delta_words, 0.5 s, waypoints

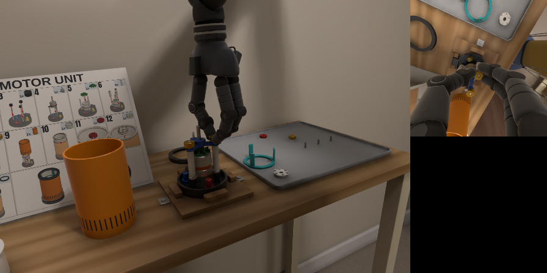R 11 172 528, 1 100 0, 68 -1 -73, 7, tips 0 -17 176, 15 7 174, -15 17 177. Base. Camera 307, -2 32 95, 100 7 0

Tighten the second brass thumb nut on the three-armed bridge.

R right 3 near 7 cw 53 close 7t500521491i500492497m500480492 B500500500
